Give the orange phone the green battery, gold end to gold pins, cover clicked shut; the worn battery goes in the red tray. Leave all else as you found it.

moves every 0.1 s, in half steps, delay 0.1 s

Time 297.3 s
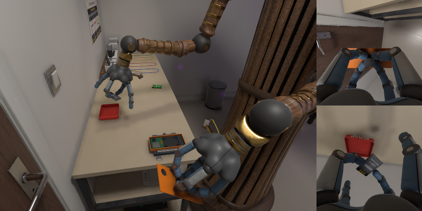C534 R440617446465593489462475411037t500472663i616500677m500529663r382500676e559559498 L520612320437577493543542580027t500522673i520501672m502475674r474504674e651563383

R463522525509506470500
R459524526509506467500 Lt501498500i489498494
R459534523506506469500 Lt501498500
R464548522504508473500 Lt501498500
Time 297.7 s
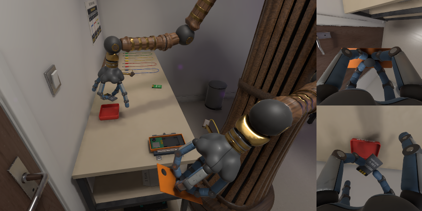C534 R431623452488599498454492412037t500472663i616500677m500529663r382500677e529545504 L520612320437577493543542580027t500523673i520501672m502476674r474504674e651563383

R472554520503508482500 Lt501498499
R487544513502504490500 Lt501498499
R499528506500502497500 Lt501498499
R504510502 Lt501499499
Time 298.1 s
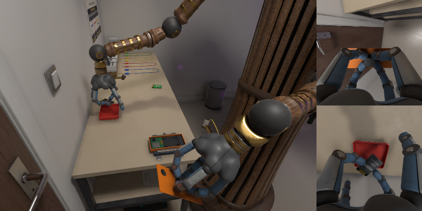C534 R426634455501600500450500414037t500472663i616500677m500529663r382500677e518539499 L520612320437577493543542580027t500522673i520501672m502475674r474504674e651563384

Lt501499499
Lt501498499
Lt501498500
Lt501498500
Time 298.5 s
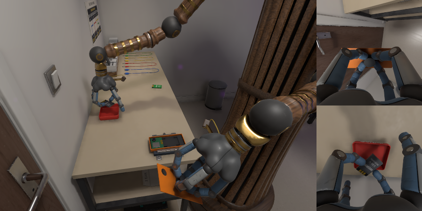C534 R426635455500600500449500414037t500472663i616500677m500529663r382500677e518539499 L520612320437577493543542580027t500523673i520501672m502476674r474504674e651563384

R503498497 Lt501498499
R505496496 Lt501498499
Lt501498499
R504496499 Lt501498499
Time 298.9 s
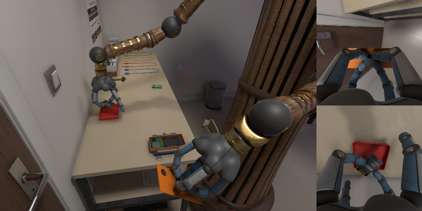C534 R426635455500600500449500414037t500472663i616500677m500529663r382500677e519539498 L520612320437577493543542580027t500522673i520501672m502475674r474504674e651563384

Lt501498499
Lt501498499
R503498500t500519486m501473481r501500500 Lt501498499
R503512497 Lt501498499
R505532496 Lt501498499
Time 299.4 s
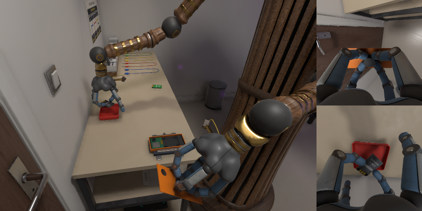C534 R427636455500600500449500414037t500473663i616500677m500529663r383500677e518539498 L520612320437577493543542580027t500522673i520501672m502475674r474504674e651563384

R505544496501500502500t500518486m501472480r502500500 Lt501498499
R503546500 Lt501498499
R503536500 Lt501499499
R503526500 Lt501499499m493517490
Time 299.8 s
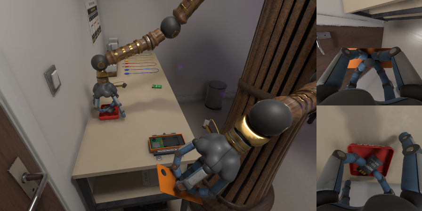C534 R427646455500600500449500414037t500473663i616500677m500529664r385500677e517538494 L520612320437577493543542580027t500523673i520501672m502476674r474504674e651563384

R504516499 Lt501498499
R503510500 Lt501498500r518491490
R502506499m501472478 Lt501498500
R503504500 Lt501498499
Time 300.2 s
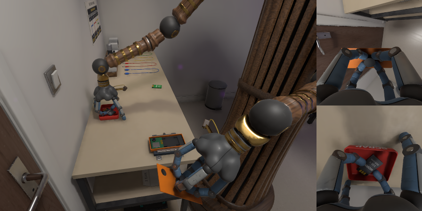C534 R427650454500600500449500414037t500473663i616500677m500529664r385500677e516538492 L520612320437577493543542580027t500522673i520501672m502475674r474504674e651563384

R504502499 Lt501499499
R504502499 Lt501499499
Lt501498499
Lt501498500
Rt500515489i499500500m501475482 Lt501498500
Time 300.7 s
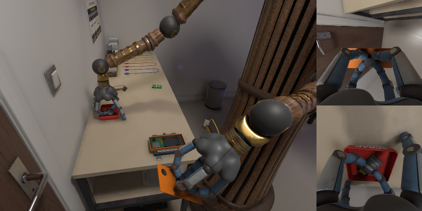C534 R427650454500600500449500414037t500473663i617500677m500529664r385500677e516538492 L520612320437577493543542580027t500523673i520501672m502476674r474504674e651563384

Rt500506496m500489494 Lt501499499
Rt500499500i500500501m500500501 Lt501499499
Ri500500501m500501500 Lt501499499
Rt500498500m500502500 Lt501498500
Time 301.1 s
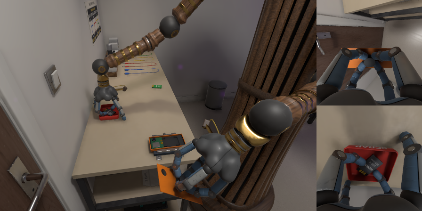C534 R427650454500600500449500414037t500473663i617500677m500529664r385500677e516538492 L520612320437577493543542580027t500523673i520501672m502476674r474504674e651563384

Rt500497500i501500499m500503499 Lt501498500
Rt500496500i502500499m500503500r496500498 Lt501498499
Ri503500498m500503500r495500498 Lt501499499
Ri504500498r494500498 Lt501499499
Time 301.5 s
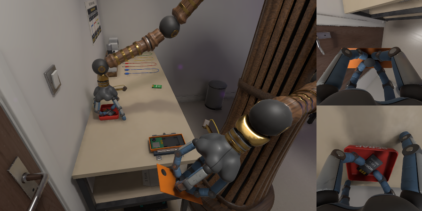C534 R427650454500600500449500414043t500469663i617500677m500532664r384500676e515538492 L520612320437577493543542580027t500522673i520501672m502475674r474504674e651563384

R504494499i505500497m500501500r496500498 Lt501499499
R504484499 Lt501498499
R504476499i505500497r497500498 Lt501498500
R504474499i513500492m500499499r488500493 Lt501498500
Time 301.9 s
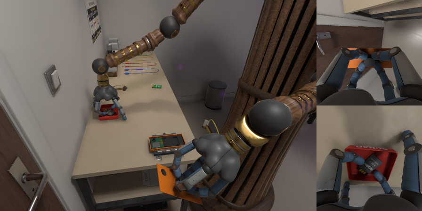C534 R427648454500600500449500414046t500468663i622500674m500533664r379500674e517539493 L520612320437577493543542580027t500523673i520501672m502476674r474504674e651563384

R504470502i516500490r483500490e497496513 Lt501499499
R504462502i515500490r483500489e498496517 Lt501499499
R508444506498498504500i512500491r487500491 Lt501499499
R516428513498494510500i508500494r492500494 Lt501498500
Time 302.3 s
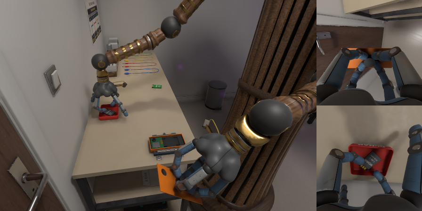C534 R427642455499600500449500414045t500468663i637500665m500533663r363500665e518539496 L520612320437577493543542580027t500523673i520501672m502476674r474504674e651563384

R523430522498494517500i505500496r496500496 Lt501498500
R529446526497494525500e599556517 Lt501499499
R531456529497496531500i501500499r498500498e617562498 Lt501499499
R531460529497496531500e616556488 Lt501499499
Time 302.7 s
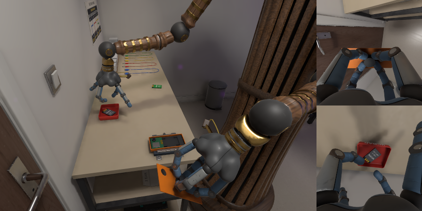C534 R431627460483599497454490412045t500468663i646500658m500532663r359500662e542552504 L520612320437577493543542580027t500523673i520501672m502476674r474504674e651563384

R527466527497496528500r495500496 Lt501498500
R525478524496496524500i502500498r496500496 Lt501498500
R520484522495496522500r498500498 Lt501499499
R520486522495498522500 Lt501499499
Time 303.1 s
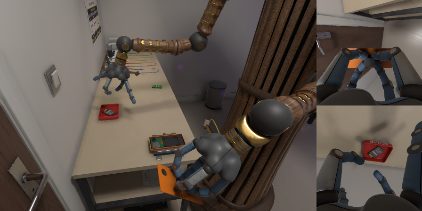C534 R435621465466594493459479411045t500468663i644500659m500532663r355500658e559559499 L520612320437577493543542580027t500522673i520501672m502476674r474504674e651563383

R522482521495498522500 Lt501499499
R527480527495496522500 Lt501498499
R534480539495494522500e572502395 Lt501499499
R541482547494494521500e561496417 Lt501499499
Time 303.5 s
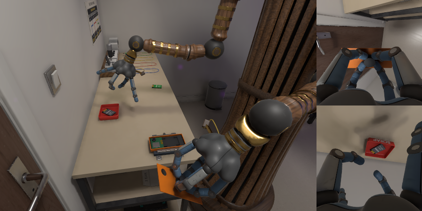C534 R440617471450585487468467411045t500468663i644500659m500532663r354500657e581563474 L520612320437577493543542580027t500523673i520501672m502476674r474504674e651563383

R546484550492494519500 Lt501499499
R554484569494492512500 Lt501498500
R566482588495488504500 Lt501498500
R577486597497486500500 Lt501499500
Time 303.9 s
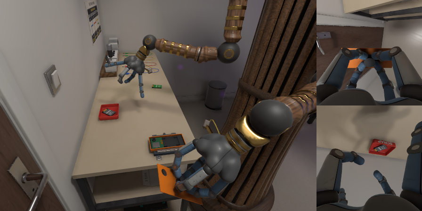C534 R451612484441578479478460411045t500468663i644500659m500532663r354500657e590562463 L520612320437577493543542580027t500523673i520501672m502476674r474504674e651563383

R579492601502484499500 Lt501499499
R579500601504484499500 Lt501499499
R578506599506486498500 Lt501499499
R574512594511488491500e505504532 Lt501499499
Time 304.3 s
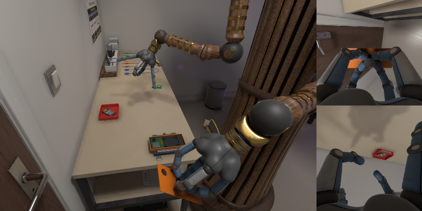C534 R468612506444578474488461409045t500468663i644500659m500532663r354500657e592562464 L520612320437577493543542580028t500523672i520501672m502476674r474504674e651563383

R570518590516490485500 Lt501499500
R565526583521490472500 Lt501499500m492516491
R559534579527490457500 Lt501498500
R550542570531492446500 Lt501499499r519491489
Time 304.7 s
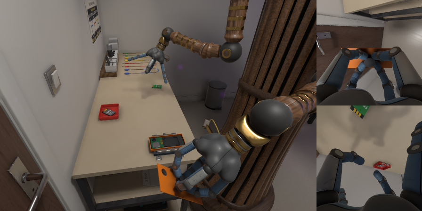C534 R484617525458589481491475404045t500468663i644500659m500532663r354500657e591563472 L520612320437577493543542580028t500523673i520501672m502476674r474504674e651563383

R545556564530492442500 Lt501499499
R536566553524492450500 Lt501499499
R526574538516494466500 Lt501499500
R516566523509496480500 Lt501499500
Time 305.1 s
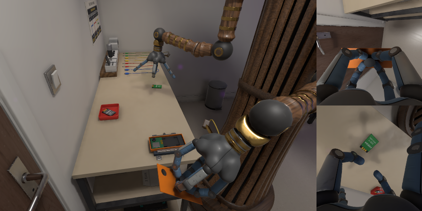C534 R494631538493600497492496400045t500468663i644500659m500532663r354500657e583563482 L520612320437577493543542580028t500523672i520501672m502476674r474504674e651563383

R509548511505496491500 Lt501499500
R504526502 Lt501499499
R503510497 Lt501499499
Lt501499499
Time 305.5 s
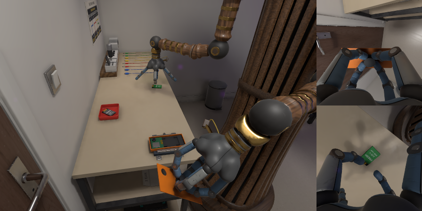C534 R495640541500600500495500400045t500468663i644500659m500532663r354500657e582563483 L520612320437577493543542580028t500523672i520501672m502476674r474504674e651563383

Lt501499500
Lt501499500
R504508502t500499500m500501500 Lt501499500
R509526508500502500500 Lt501499500
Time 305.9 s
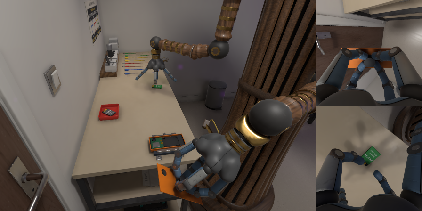C534 R495641541500600500494500400045t500468663i644500659m500532663r354500657e582563483 L520612320437577493543542580028t500523673i520501672m502476674r474504674e651563383

R510536510 Lt501499499
R507534505 Lt501499499
R504528502501502502500 Lt501499499
R501518502 Lt501499500
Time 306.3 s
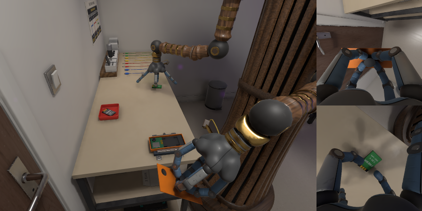C534 R497647542500600500494500400047t500467663i644500659m500533663r354500657e582563484 L520612320437577493543542580028t500523672i520501672m502476674r474504674e651563383

R503512500 Lt501499500
R503508500 Lt501499500
R502506499 Lt501499500
R502502499 Lt501499500
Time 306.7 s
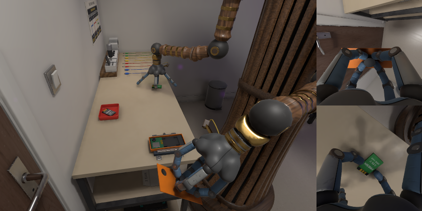C534 R497651542500600500493500400047t500467663i644500659m500533663r354500657e582563484 L520612320437577493543542580028t500523673i520501672m502476674r474504674e651563383

Lt501499499
Lt501499499m492517490
Lt501499499
Rt500505500i502500498m500494500 Lt501499500
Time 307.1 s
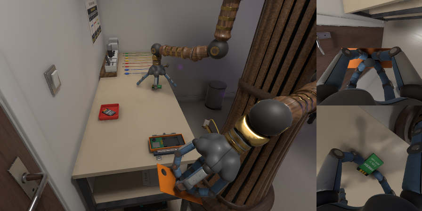C534 R497652542500600500493500400047t500467663i644500659m500533663r354500657e582563484 L520612320437577493543542580028t500523672i520501672m502476674r474504674e651563383

Rt500510500m500488500 Lt501499500
Rt500510500m500488500 Lt501499500
Rt500501500m500498499 Lt501499500
Rt500503496i501500499m500493494r503500502 Lt501499500
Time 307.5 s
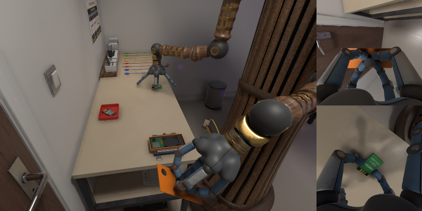C534 R497651542499600501493501400037t500472665i643500660m500529666r354500657e582563484 L520612320437577493543542580028t500523673i520501672m502476674r474504674e651563383

Ri500501500r505500505 Lt501499500
R503498500i499500501m500495496r506500505 Lt501499499
R503492500t500505497i499500501m500494496r506500505 Lt501499499
R503484500 Lt501499499
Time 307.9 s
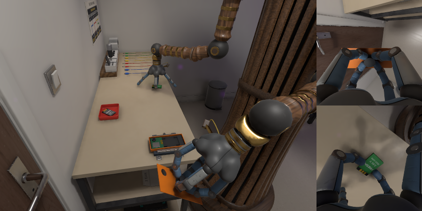C534 R497651542500600500493500400037t500471663i641500662m500528663r359500662e582563484 L520612320437577493543542580028t500523673i520501672m502476674r474504674e651563383

R502478499t500506497i498500501m500492496r505500504 Lt501499500
R502466496i497500502m500491495r505500504 Lt501499500
R504444492498498501500t500507496r505500503 Lt501499500
R507424477495498509500i494500504m500489494r503500502 Lt501499500
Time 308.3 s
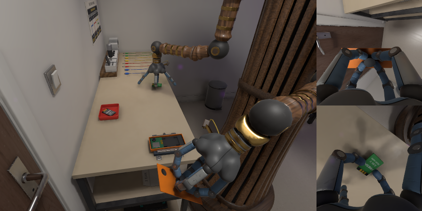C534 R497645542499600500493500400037t500472663i639500664m500528663r365500667e583563482 L520612320437577493543542580028t500523673i520501672m502476674r474504674e651563383

R512410454488498523500t500508495i493500505m500488493r503500502e538500448 Lt501499500
R515414436477496535500i492500505r504500502e545498435 Lt501499500
R517430429466496541500t500509494i493500504m500487492e543494436 Lt501499499
R517444419459494541500i495500503m500486491r504500502e535492445 Lt501499499
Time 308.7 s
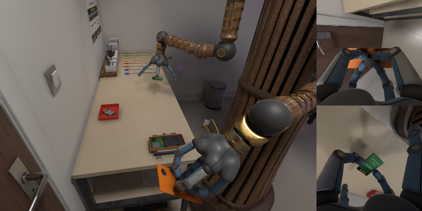C534 R498627531480597488496487401037t500472663i631500669m500528664r370500670e592563470 L520612320437577493543542580027t500523673i520501672m502476674r474504674e651563383

R518452411457492535500t500510494i496500502m500485491r503500502e528492452 Lt501499500
R516458399461492522500t500511493i496500502m500484490r504500502e523490458 Lt501499500
R514464388470492504500e522490461 Lt501499500
R515470379478490492500i497500502m500483489r504500502e522490464 Lt501499500
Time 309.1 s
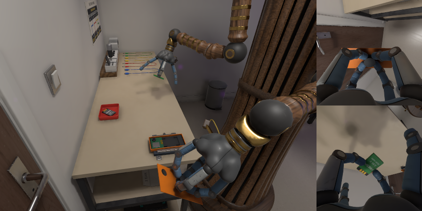C534 R501618513463585464506463407037t500472663i626500672m500528664r374500672e597561462 L520612320437577493543542580028t500523673i520501672m502476674r474504674e651563383

R515476376483488488500t500512492i497500502m500482489r503500502e523490468 Lt501499500
R515480376486486486500i496500502m500481488r503500502e523490474 Lt501499499
R515486376488486482500t500513491i496500502m500481487r503500502e520492481 Lt501499499
R515490376489486480500i496500502m500480487r504500502e516494485 Lt501499499
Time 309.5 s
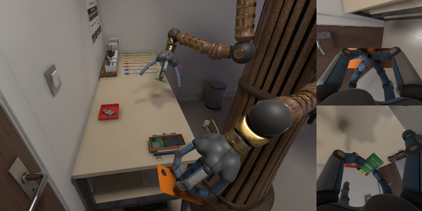C534 R504612486473583451509451413037t500472663i622500674m500528664r378500674e603559454 L520612320437577493543542580027t500523673i520501672m502476674r474504674e651563383

R515494376491486479500e514494489 Lt501499500
R515498376492486478500t500514490i497500502m500479486r504500502e511496494 Lt501499500
R514502378495488478500e507498496 Lt501499500
R514506378496488480500e505498496 Lt501499500
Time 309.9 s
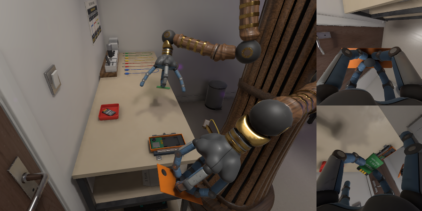C534 R508611455494582444509444418037t500472663i618500676m500528664r382500676e607557451 L520612320437577493543542580028t500523673i520501672m502476674r474504674e651563383

R514508378498488481500e500500497 Lt501499499
R517514378503488485500i498500500r501500500e503498497 Lt501499499
R515518379512490490500e509498498 Lt501499499
R516524381527494499500e519494495 Lt501499500m492516491
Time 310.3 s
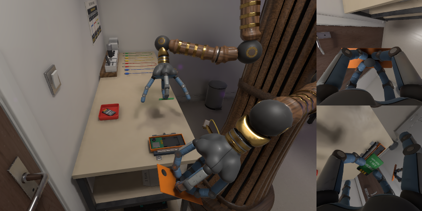C534 R511614431509583444508444418037t500472663i616500677m500528664r384500677e607557450 L520612320437577493543542580028t500523673i520501672m502476674r474504674e651563383

R517530388544496510500e527494496 Lt501499500i490498494
R518532398549496516500e520496502 Lt501499500
R513536415547498516500e496504508 Lt501499500
R509542428543498514500e474508509 Lt501499499
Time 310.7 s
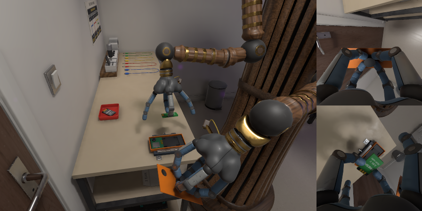C534 R514621407508595471513470405037t500472663i615500677m500528664r385500677e611556450 L520612320437577493543542580028t500523673i520501672m502476674r474504674e651563383

R507554442536498512500e463508505 Lt501499499
R505566455525498508500e462506498 Lt501499499
R503560472514500504500 Lt501499500
R501542492504500502500 Lt501499500
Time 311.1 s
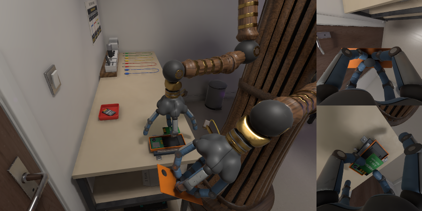C534 R516633394501600499516498401037t500472663i615500677m500528664r385500677e603558451 L520612320437577493543542580028t500523672i520501672m502476674r474504674e651563383

R500520500 Lt501499500
R501506504 Lt501499499
Lt501499499
Lt501499499
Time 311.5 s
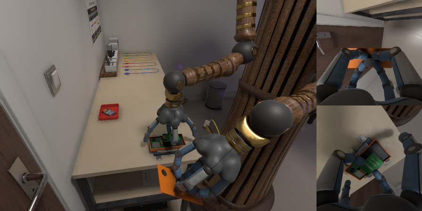C534 R516639392500600501516501401037t500472663i615500677m500528664r385500677e602558451 L520612320437577493543542580028t500523673i520501672m502476674r474504674e651563383

Lt501499500
Lt501499500
Lt501499500
R498500504 Lt501499499
Lt501499499
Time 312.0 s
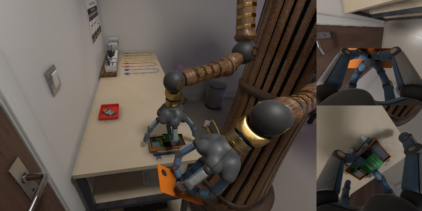C534 R516639392500600500516500401037t500472663i615500677m500528664r385500677e602558451 L520612320437577493543542580028t500523673i520501672m502476674r474504674e651563383

Lt501499499
R503498503 Lt501499500
Lt501499500
R501502502 Lt501499500
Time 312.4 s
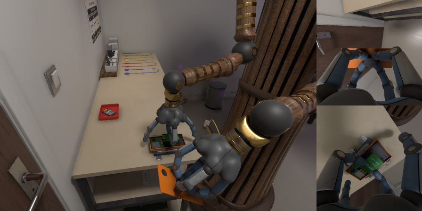C534 R515639393500600500516500401037t500472663i615500677m500528664r385500677e601558451 L520612320437577493543542580028t500523672i520501672m502476674r474504674e651563383

R503514500 Lt501499500r520491488
R504522502497500500500 Lt501499499
R504520502 Lt501499499
R501516502 Lt501499499
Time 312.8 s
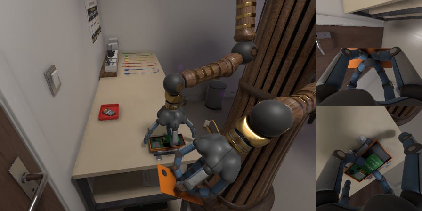C534 R516642392500600500516500401037t500472663i615500677m500528664r385500677e601558451 L520612320437577493543542580028t500523673i520501672m502476674r474504674e651563383

R501512502 Lt501499500
R500508503 Lt501499500
R501506502 Lt501499500
R501506502 Lt501499500
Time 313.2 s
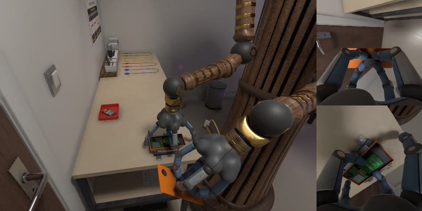C534 R516645392500600499516499401037t500472663i615500677m500528664r385500677e600558452 L520612320437577493543542580028t500523673i520501672m502476674r474504674e651563383

R503506503 Lt501499500
R503506503 Lt501499499
R503506503 Lt501499499
Lt501499499
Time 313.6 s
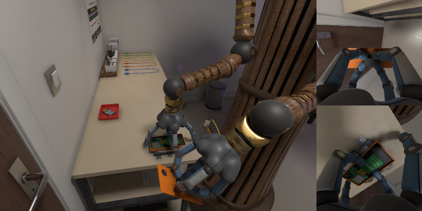C534 R516646392500600499516499401037t500472663i615500677m500529664r385500677e600558452 L520612320437577493543542580028t500523672i520501672m502476674r474504674e651563383

Rm500480487 Lt501499500
Lt501499500
Rt500510494m500486492 Lt501499500
R503502503t500502499m500496499 Lt501499500
R503500503t500499500m500501500 Lt501499500
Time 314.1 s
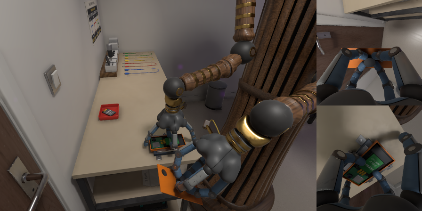C534 R516646392500600499516499401037t500472663i615500677m500529664r385500677e600559452 L520612320437577493543542580028t500523673i520501672m502476674r474504674e651563383

R503498503t500498500m500502500 Lt501499500
R503494503t500497500m500503500 Lt501499499
R501488502t500496500m500503500 Lt501499499
R501486504t500496500i512500494m500504500r487500494 Lt501499499
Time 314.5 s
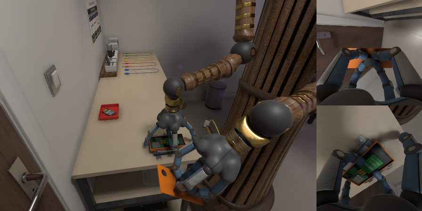C534 R516645392500600499516499401041t500470663i615500677m500531664r385500677e601559452 L520612320437577493543542580028t500523673i520501672m502476674r474504674e651563383

R500486513i517500491m500503499r483500491 Lt501499500i490499494
R499488521i522500488r483500490 Lt501499500
R498496530i515500491r484500489e507500505 Lt501499500
R498502533i512500491r487500490 Lt501499500
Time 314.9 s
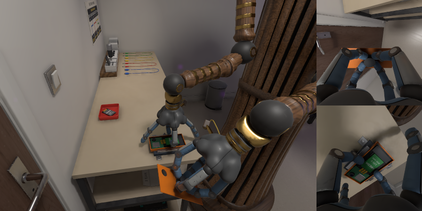C534 R516643395500600499516499401048t500467663i636500666m500534663r367500668e602559453 L520612320437577493543542580028t500523673i520501672m502476674r474504674e651563383

R500508526r490500492 Lt501499500r520492488
R501510514 Lt501499499
R501510507i505500496m500499500 Lt501499499
R500510503i505500496r498500499 Lt501499499i490498494
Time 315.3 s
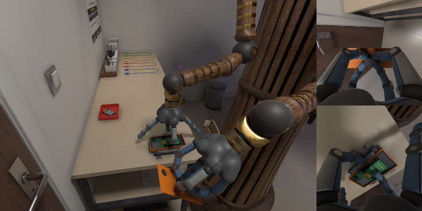C534 R515645399500600499516499401048t500466663i641500662m500534663r355500659e603559454 L520612320437577493543542580028t500523673i520501672m502476674r474504674e651563383

R501510502 Lt501499500
R501508502 Lt501499500
Ri502500498m500501501 Lt501499500
Lt501499500
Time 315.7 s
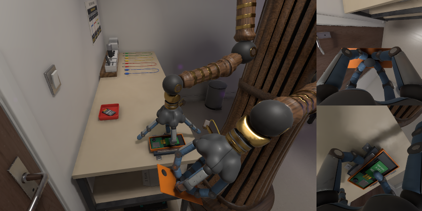C534 R515646399500600499516499401046t500466663i644500659m500532661r354500657e603559455 L520612320437577493543542580028t500523673i520501672m502476674r474504674e651563383

Rm500502503 Lt501499500
Rm500503503 Lt501499500
Lt501499499
Lt501499499
R501500504t500498503m500509509 Lt501499499
R501492504t500492511m500517518 Lt501499500
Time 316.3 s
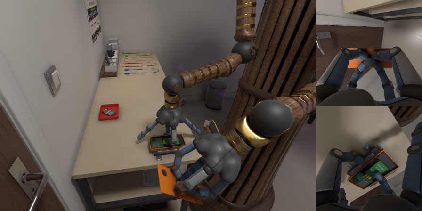C534 R515646399500600499516499401047t500466664i644500659m500532662r354500657e603559455 L520612320437577493543542580028t500523672i520501672m502476674r474504674e651563383

R501482504t500491513m500517519 L501498507t501499500
R503472503m500521517 L498498523t501499500
R501458502500500500500m499523513e506498492 L496498542501500502500t501499500
R494434508492500499500m500517507e514496491 L493496565506502501500t501499500
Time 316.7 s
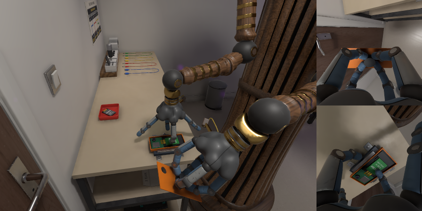C534 R515639400500600498516498401075t500457677i644500659m500551682r354500657e604559454 L520612324436577494542542580028t500523673i520501672m502476674r474504674e652563385

R487414519477500498500m500498498e518494493 L490496586513504500500t501499500
R480416529459500494500m500490494e521492491 L490496601522508498500t501499500
R471426537447500495500t500498500m500490494e516494487 L489500610529510497500t501499500
R461436544440500500500m500495497e501496489 L486502612527510496500t501499499
